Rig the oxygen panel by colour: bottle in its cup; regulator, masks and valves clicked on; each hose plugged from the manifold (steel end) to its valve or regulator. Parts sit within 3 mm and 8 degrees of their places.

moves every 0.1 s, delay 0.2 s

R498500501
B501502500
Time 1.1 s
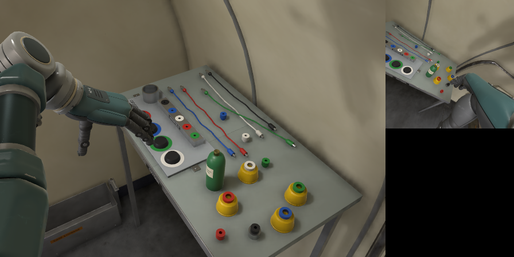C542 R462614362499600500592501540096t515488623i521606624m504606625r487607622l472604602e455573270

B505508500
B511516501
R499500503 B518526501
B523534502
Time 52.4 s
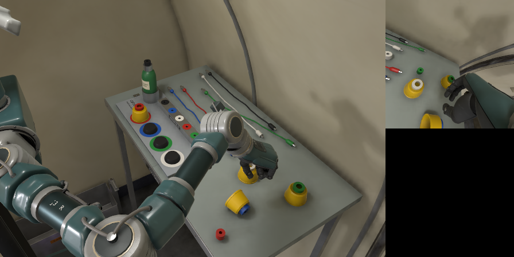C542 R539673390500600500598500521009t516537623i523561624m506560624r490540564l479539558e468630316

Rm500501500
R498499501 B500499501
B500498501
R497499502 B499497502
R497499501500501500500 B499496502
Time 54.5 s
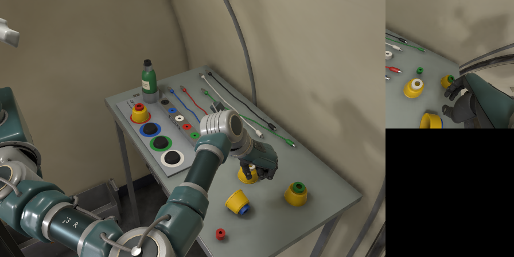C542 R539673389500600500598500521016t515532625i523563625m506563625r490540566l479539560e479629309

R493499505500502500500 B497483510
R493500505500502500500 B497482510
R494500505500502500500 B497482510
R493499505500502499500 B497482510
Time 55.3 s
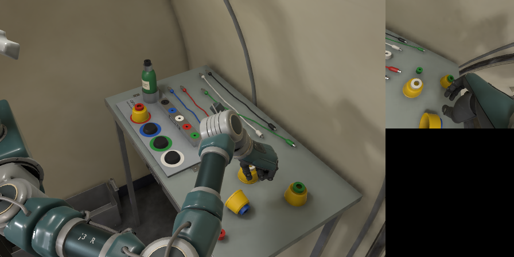C542 R539673389500600500598500521016t515532625i523563625m506563625r490540566l479539560e489628304

R493500505500503500500 B497481511
R493500505 B497481511
R493500505500502500500 B497482510
R493499505500502500500 B497483510
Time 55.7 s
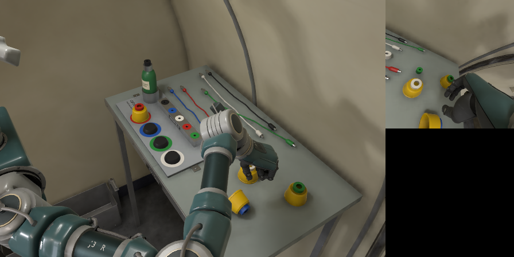C542 R539672389500600500598500521016t515532625i523563625m506563625r490540566l479539560e495628303

R493499505500502500500 B497483510
R494499505500502500500 B497483511
R494499505500502500500 B497483510
R494499504500502500500 B497483510
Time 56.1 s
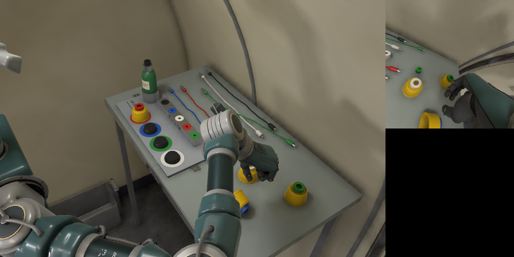C542 R539673389500600500598500520016t515532625i523563625m506563625r490540566l479539560e500627301

R494499504500502500500 B497484509
R494499504500502500500 B497485509
R494500504500502500500 B498486508
R494500504 B498486508
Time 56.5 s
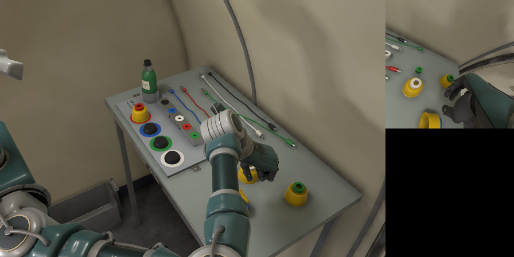C542 R539672389500600500598500521016t515532625i523563625m506563625r490540566l479539560e505627300

R495500504500502499500 B498486508
R496499503 B497487508
R495499503500501500500 B498488507
R495499503500501500500 B498489506
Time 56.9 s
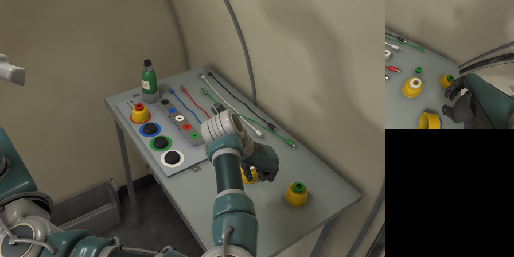C542 R539673389500600500598500520016t515532625i523563625m506563625r490540566l479539560e510627300

R495499503 B498490506
R496500503499501500500 B498491506
R496499502 B499492505
R496499502500501500500 B499493504
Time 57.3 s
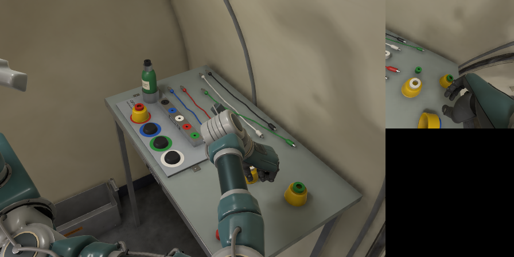C542 R539673388500600500598500521016t515532625i523563625m506563625r490540566l479539560e513626300

R497499502 B499494503
R497499502500501500500 B499495503
R497499501 B499495503
hold
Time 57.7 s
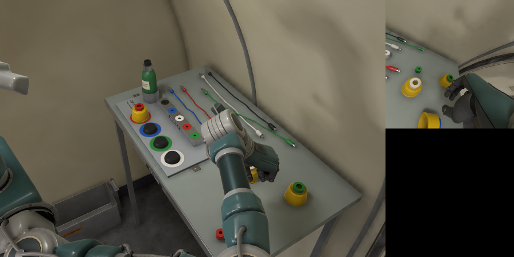C542 R539673388500600500598500521016t515532625i523563625m506563625r490540566l479539560e515626300

R498500500 B500497501
hold
R498499501
hold
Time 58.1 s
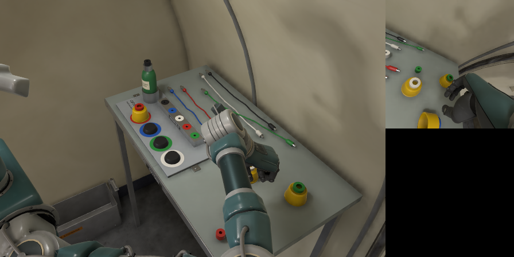C542 R539673388500600500598500520016t515532625i523563625m506563625r490540566l479539560e516626300

hold
hold
hold
Rt500498500i500502501m500499500
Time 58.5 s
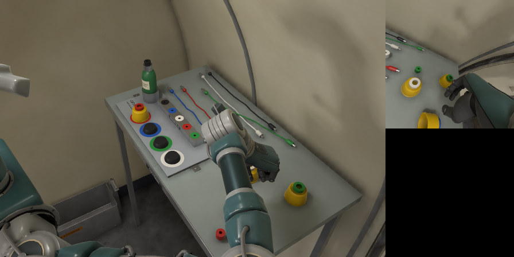C542 R539672388500600500598500521016t515532625i523563625m506563625r490540566l479539560e516626300

Rt500489502i500513503m499494496
Rt500477502i497526502m499482476
Rt500465500i495533500m500482461
Rt501470498i494529496m501488460
Rt500479497i494517496m501498473
Rt500488497i496508497
